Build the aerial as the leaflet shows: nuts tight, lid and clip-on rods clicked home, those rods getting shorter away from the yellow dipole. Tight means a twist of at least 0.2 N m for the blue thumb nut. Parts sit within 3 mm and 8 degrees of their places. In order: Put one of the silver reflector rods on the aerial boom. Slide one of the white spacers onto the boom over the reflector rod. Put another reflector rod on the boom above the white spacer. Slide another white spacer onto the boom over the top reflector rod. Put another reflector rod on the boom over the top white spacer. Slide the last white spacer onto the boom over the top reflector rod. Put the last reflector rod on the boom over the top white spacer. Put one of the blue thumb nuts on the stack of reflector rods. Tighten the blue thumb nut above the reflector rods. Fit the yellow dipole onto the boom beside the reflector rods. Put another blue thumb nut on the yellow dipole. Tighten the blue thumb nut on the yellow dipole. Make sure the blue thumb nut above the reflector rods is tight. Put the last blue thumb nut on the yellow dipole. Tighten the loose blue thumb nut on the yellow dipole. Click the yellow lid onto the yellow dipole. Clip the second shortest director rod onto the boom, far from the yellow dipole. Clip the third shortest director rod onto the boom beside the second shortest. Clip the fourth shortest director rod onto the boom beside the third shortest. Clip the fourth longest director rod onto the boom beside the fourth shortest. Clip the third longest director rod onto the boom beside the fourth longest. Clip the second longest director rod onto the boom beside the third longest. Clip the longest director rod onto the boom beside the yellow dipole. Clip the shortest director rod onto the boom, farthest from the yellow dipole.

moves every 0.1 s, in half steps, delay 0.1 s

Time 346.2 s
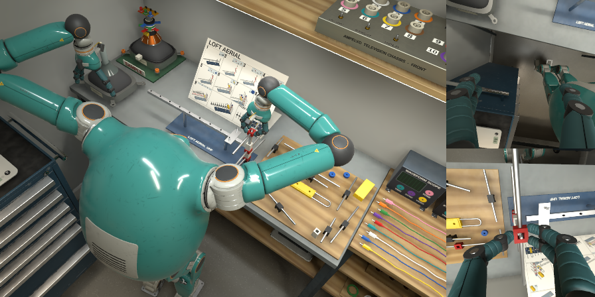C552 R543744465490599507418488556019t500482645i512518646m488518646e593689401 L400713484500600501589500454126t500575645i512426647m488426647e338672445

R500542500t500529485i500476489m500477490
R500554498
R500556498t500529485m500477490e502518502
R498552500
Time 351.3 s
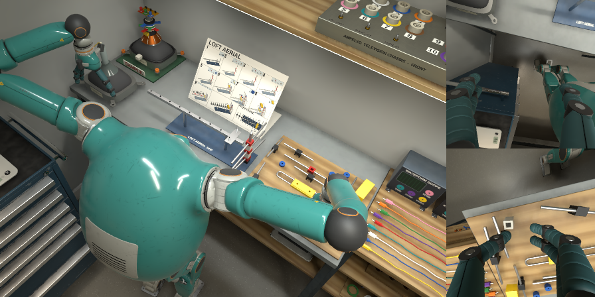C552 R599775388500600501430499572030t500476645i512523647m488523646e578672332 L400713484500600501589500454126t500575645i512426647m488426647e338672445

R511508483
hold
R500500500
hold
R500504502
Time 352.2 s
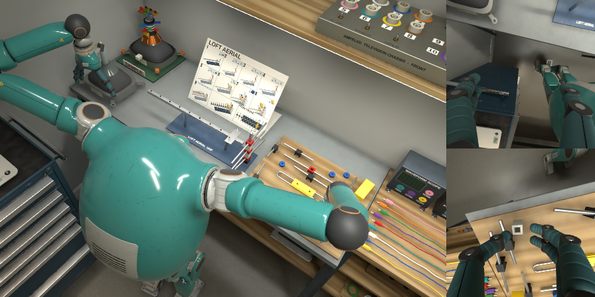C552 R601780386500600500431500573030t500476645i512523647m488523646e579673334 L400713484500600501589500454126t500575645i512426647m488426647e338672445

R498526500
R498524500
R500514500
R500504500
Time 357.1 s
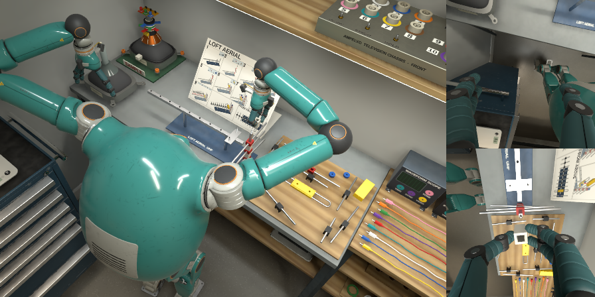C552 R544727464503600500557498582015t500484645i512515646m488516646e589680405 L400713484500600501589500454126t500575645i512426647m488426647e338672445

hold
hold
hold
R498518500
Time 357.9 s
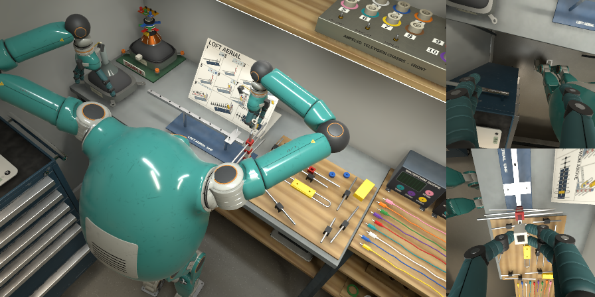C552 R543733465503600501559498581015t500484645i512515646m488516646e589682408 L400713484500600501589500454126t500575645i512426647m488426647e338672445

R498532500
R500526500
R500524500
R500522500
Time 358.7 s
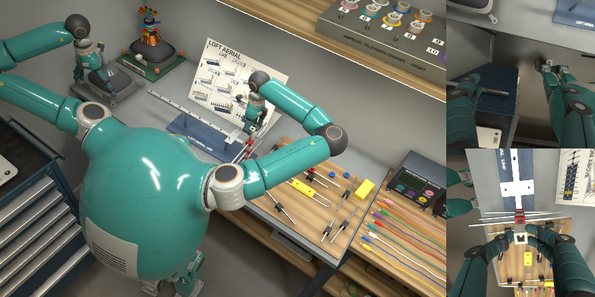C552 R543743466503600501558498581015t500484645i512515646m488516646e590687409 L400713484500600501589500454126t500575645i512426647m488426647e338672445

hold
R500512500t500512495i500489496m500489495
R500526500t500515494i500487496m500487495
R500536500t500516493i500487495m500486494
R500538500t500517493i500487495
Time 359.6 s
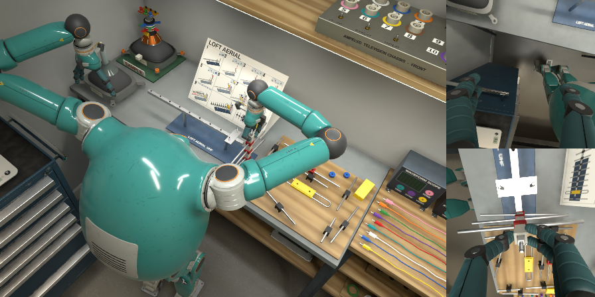C552 R543752466503600501558498581014t500484645i512515646m488516645e590691409 L400713484501600501589500454126t500575645i512426647m488426647e338672445

Rt500515494i500488496
hold
Rt500511496i500491497m500491497
Rt500504499i500497499m500497499
Rt500499500i500501500m500501500
Rt500498500i500502500m500502500
Rt500497500i500503500m500503500
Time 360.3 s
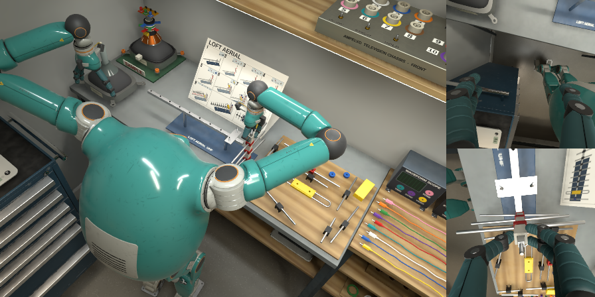C552 R543753466503600501558497581016t500483645i512516646m488517646e590691409 L400713484500600501589500454126t500575645i512426647m488426647e338672445

Rt500497500i500503500m500503500
Rt500497500
Ri500503500m500502500
Rt500498500i500503500m500502500
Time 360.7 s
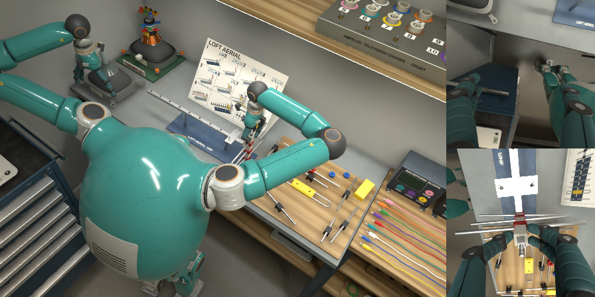C552 R543753466503600501558498581023t500480645i512519646m488520646e590692409 L400713484500600501589500454126t500575645i512426647m488426647e338672445

Rt500498500
R500496500m500502501
R500478500
R500458500t500499501
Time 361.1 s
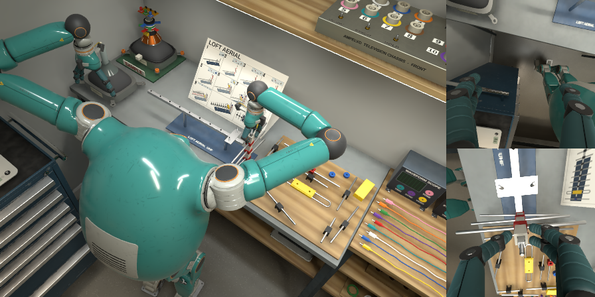C552 R543753465503600501558498581028t500477645i512522646m488522646e590692409 L400713484500600501589500454126t500575645i512426647m488426647e338672445

R500440500
R500432500
R500442500
R500458500
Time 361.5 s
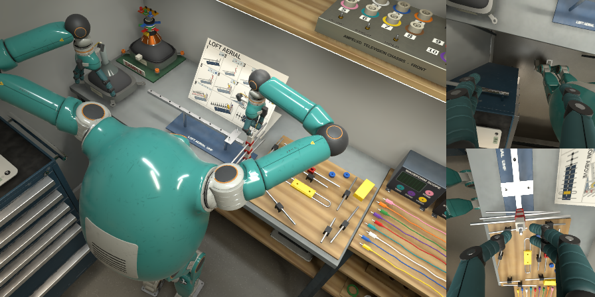C552 R543740465503600501558498581029t500476646i512522646m488523647e589686408 L400713484500600501589500454126t500575645i512426647m488426647e338672445

R500478500
hold
R500500500500500498500
hold
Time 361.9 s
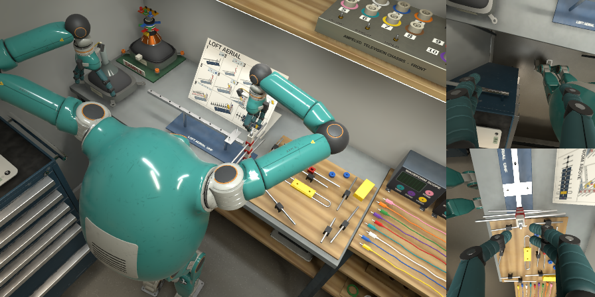C552 R543735465503600501558498581029t500476646i512522646m488523647e589684408 L400713484500600501589500454126t500575645i512426647m488426647e338672445

R504502500
R520504497
R542506495500502502500
R565516492
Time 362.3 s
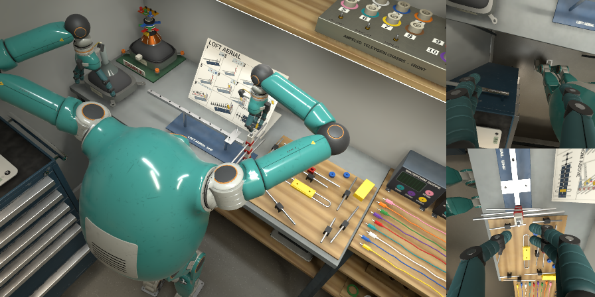C552 R546736465504600501558497581029t500476646i512522646m488523647e589684407 L400713484500600501589500454126t500575645i512426647m488426647e338672445

R579530491
R583544489
R581554489500500500500e517516453
R581558489e515516455
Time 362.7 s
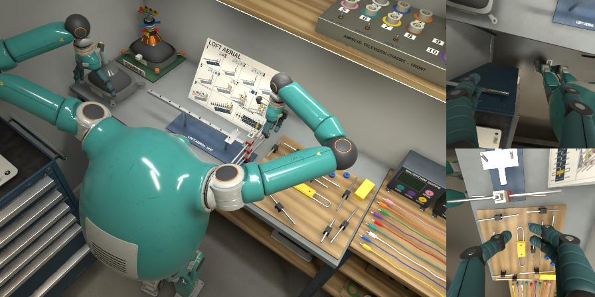C552 R562743463502600501559498581029t500476646i512522646m488523647e594687397 L400713484501600501589500454126t500575645i512426647m488426647e338672445

R581560489500500500500e510516465
R581558489e508518466
R581558489500500502500
R581560489
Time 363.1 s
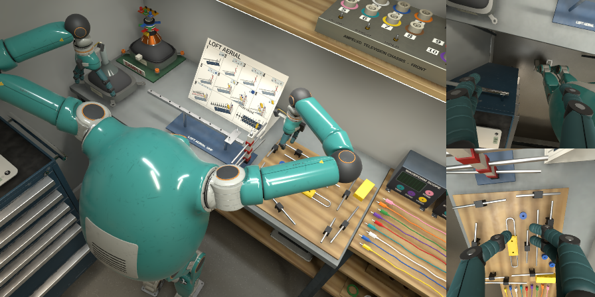C552 R580756460502600500559499581029t500476646i512522646m488523647e596691389 L400713484501600501589500454126t500575645i512426647m488426647e338672445

R581560489
R581558491
R579558491500502500500
R571554490
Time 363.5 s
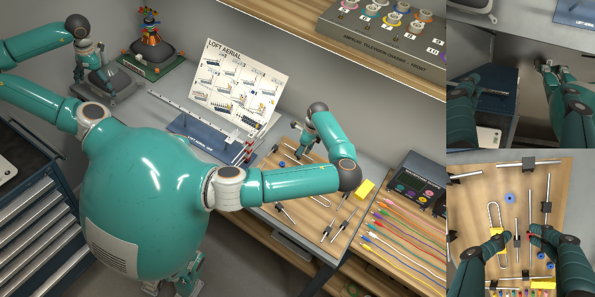C552 R597769458501600500559500581029t500476646i512522646m488523647e597696385 L400713484500600501589500454126t500575645i512426647m488426647e338672445

R563546490500500500500
R549534493
R532524496
R516512499
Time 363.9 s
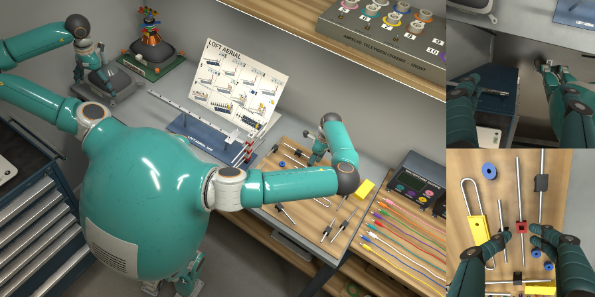C552 R610778456500600500560500580029t500476646i512522646m488523647e597701385 L400713484500600501589500454126t500575645i512426647m488426647e338672445

hold
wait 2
Rt500506500i500496500m500495500
R500500500
Rt500506500i500496500m500495500
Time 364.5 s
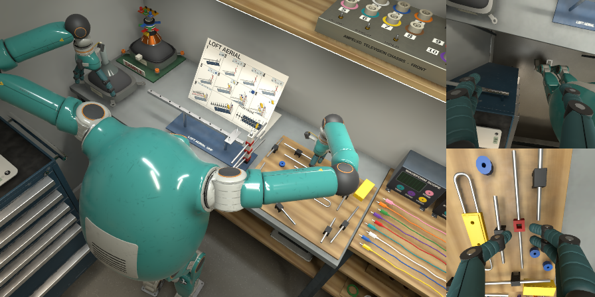C552 R611779456500600500560500580028t500477646i512522646m488522647e597702386 L400713484500600501589500454126t500575645i512426647m488426647e338672445

Rt500501500i500499500m500499500
Rt500508497i500495498m500494498
Rt500501500i500497500m500498500
R508504492t500507498i500496499m500495499
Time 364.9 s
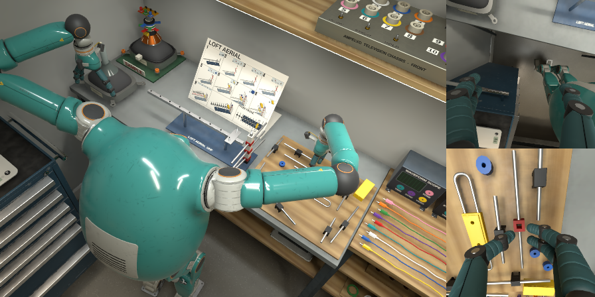C552 R611779456500600500560500580018t500483645i512518646m488518646e597702386 L400713484500600501589500454126t500575645i512426647m488426647e338672445

R525508479t500510496i500493498m500492497
R534512472t500498501i500500501m500500501e503494484
R530514474
R521522481t500492503
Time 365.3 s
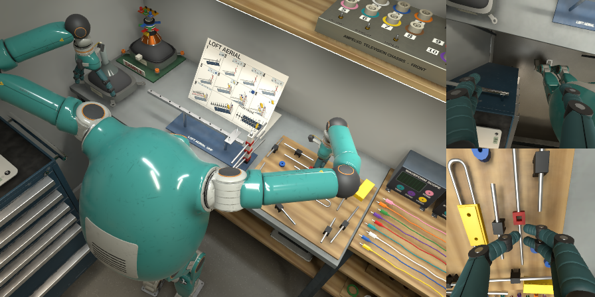C552 R615781453500600500560500580003t500491643i512512645m488511645e598702383 L400713484500600501589500454126t500575645i512426647m488426647e338672445

R511530491
R502536498m500501500
R500536500
R500526500
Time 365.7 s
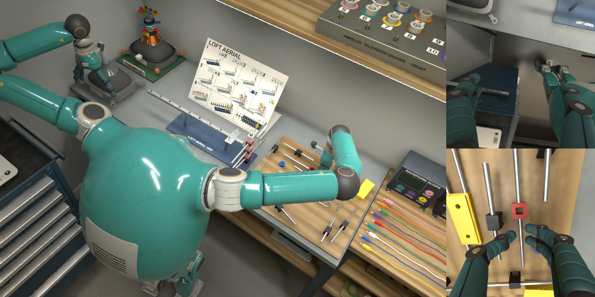C552 R618787450500600500560500580014t500484646i512515647m488515647e598704383 L400713484500600501589500454126t500575645i512426647m488426647e338672445

R500512500
hold
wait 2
Rt500505500i500495500m500495500
hold
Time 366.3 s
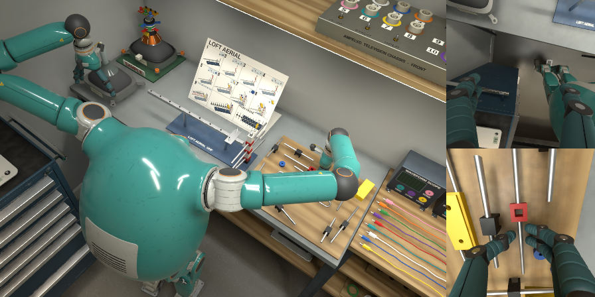C552 R618790450500600500560500580014t500484646i512515647m488515647e598706383 L400713484500600501589500454126t500575645i512426647m488426647e338672445

Rt500505500i500495500m500495500
Rt500505500i500495500m500494500
Rt500505500i500495500m500495500
Rt500501500i500499500m500499500
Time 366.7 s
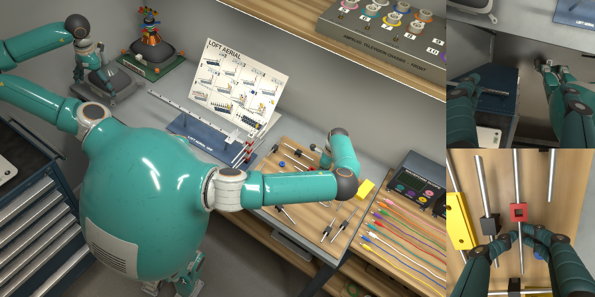C552 R618790450500600500560500580006t500487646i512510647m488510647e598706383 L400713484500600501589500454126t500575645i512426647m488426647e338672445

Rt500504498i500497498m500497498
Rt500508496i500495497m500495497
Rt500510496i500493497m500493497
Rt500509496
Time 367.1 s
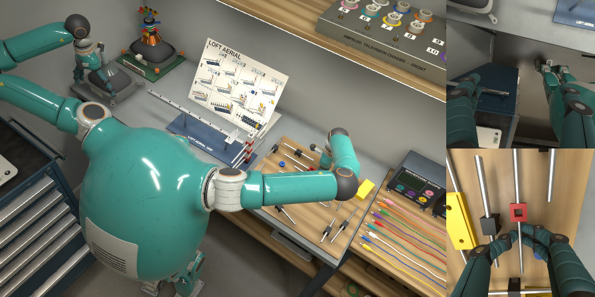C552 R618790450500600500560500580004t500488646i512509647m488509647e598706383 L400713484500600501589500454126t500575645i512426647m488426647e338672445

R502502502t500509496
R510502505
R516500507
R516500507
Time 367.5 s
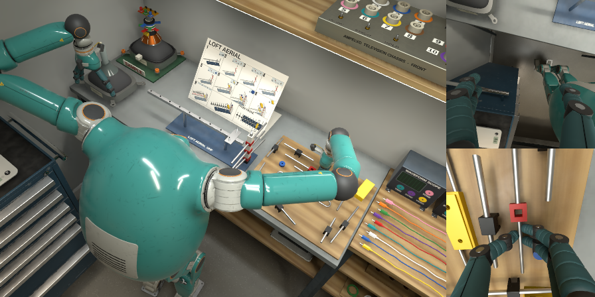C552 R619790450500600500560500580003t500489645i512509647m488509647e598706384 L400713484500600501589500454126t500575645i512426647m488426647e338672445

R512500505
hold
hold
hold
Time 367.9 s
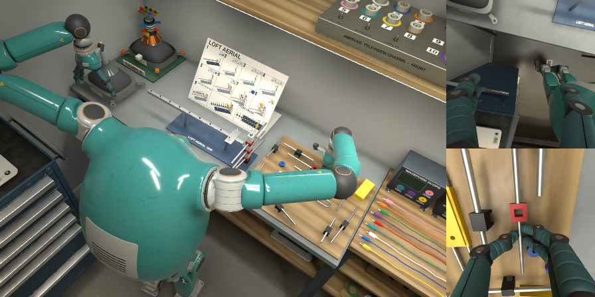C552 R621790451500600500560500580003t500489645i512509647m488509647e598707385 L400713484500600501589500454126t500575645i512426647m488426647e338672445

Rt500504499i500497499m500497499
Rt500499500i500499500m500499500
Rt500498500i500502500m500502500
Rt500497500i500503500m500503500
Rt500497500i500504500m500504500
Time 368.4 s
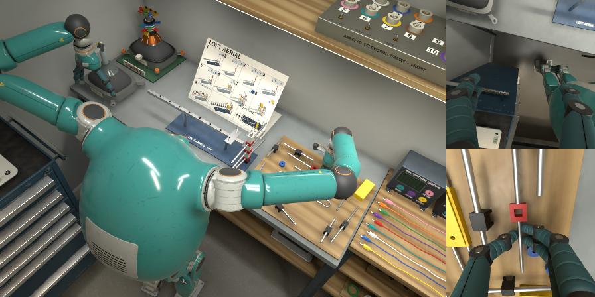C552 R621790452500600500560500580005t500487646i512510647m488510647e598707385 L400713484500600501589500454126t500575645i512426647m488426647e338672445

Rt500492500i500508500m500509500
Rt500487500i500511500m500512500
Rt500486500m500510500
Rt500493500
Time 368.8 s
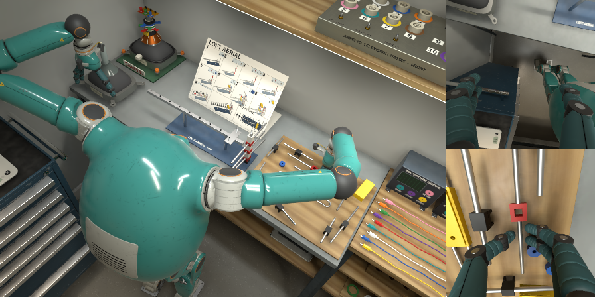C552 R621790451500600500560500580019t500481646i512517647m488517647e598707385 L400713484500600501589500454126t500575645i512426647m488426647e338672445

Rt500500499i500503500
R500490500t500503500
R500474500
R500462502
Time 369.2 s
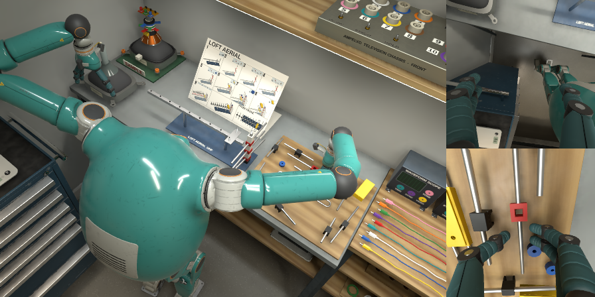C552 R621789451500600500560500580031t500475645i512523647m488523647e598706385 L400713484500600501589500454126t500575645i512426647m488426647e338672445

R496460504
R487466511
R475478521
R468490524
